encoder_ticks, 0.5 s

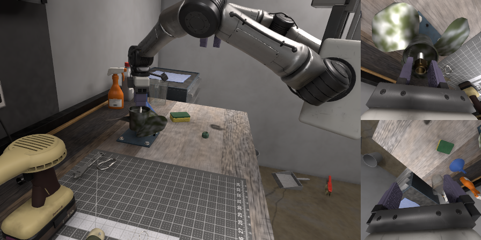R joints 116 -1 -102 49 -63 98 -131, 613 22 379, 0 0 -100, 0 100 0, 94. L joints -53 137 20 80 130 -59 73, 571 465 161, 0 0 -100, -90 43 0, 36. Torso joints 380. Camera -118 933 438, 64 -66 -38, -69 -72 9
3363,2041,888,2604,1332,3163,554,94,1450,3610,2271,2953,3526,1378,2877,36,380

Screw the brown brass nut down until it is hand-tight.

3362,2042,888,2607,1331,3162,555,94,1452,3616,2260,2953,3540,1384,3575,36,381
